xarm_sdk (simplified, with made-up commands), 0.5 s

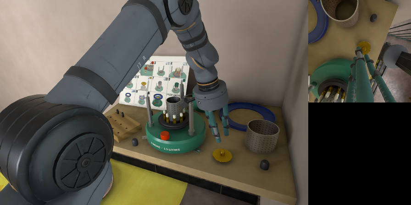R 678 -71 91, 12 -19 -97, -51 -85 10, 32. Base. Camera 117 -145 523, 77 45 -46, 45 -89 -11
arm.set_servo_cartesian([677.8, -70.9, 91.2, 173.9, -11.7, -29.7])
arm.set_gripper_position(214)
base.move(0.0, 0.0, 0.0)

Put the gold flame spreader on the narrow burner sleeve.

arm.set_servo_cartesian([663.3, -91.5, 53.6, 173.1, -12.3, -36.5])
base.move(0.0, 0.2, 0.0)
